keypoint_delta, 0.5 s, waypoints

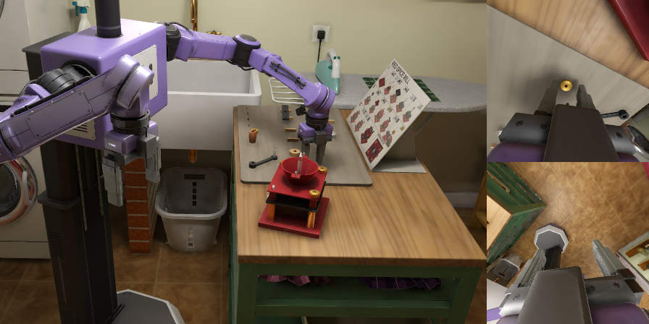R -182 542 882, 0 100 0, -53 0 -85, 94. L 250 797 1492, 0 100 0, -96 0 -29, 39. Base. Camera 851, 2 48 88, 100 -4 0

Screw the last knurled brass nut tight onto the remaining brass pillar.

R500500500 L500528507501500499501499499 B500500500
